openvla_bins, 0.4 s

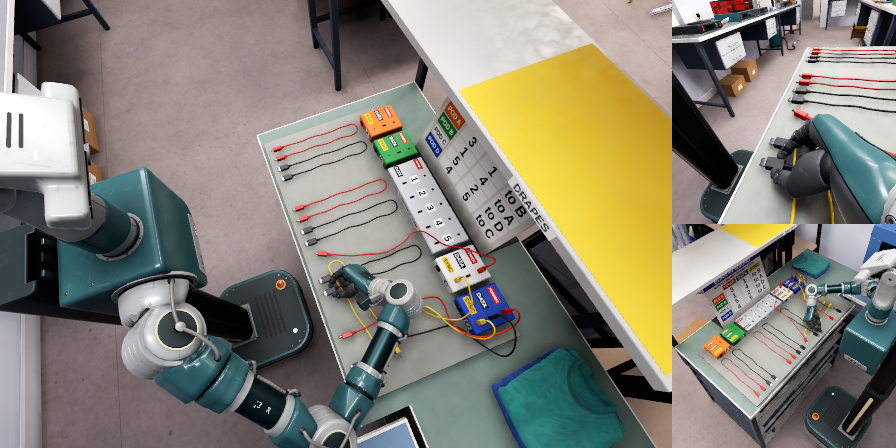R -4 182 875, -58 51 63, -35 -86 37, 2, tips 16 36 124, 17 62 126, 7 44 68, -10 40 60, -21 40 54. Base. Camera 1723, -5 -38 -92

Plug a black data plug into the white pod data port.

132 119 108 132 141 134 0 128 122 130 127 134 130 128 128 124 128 129 126 128 129 126 128 128 128
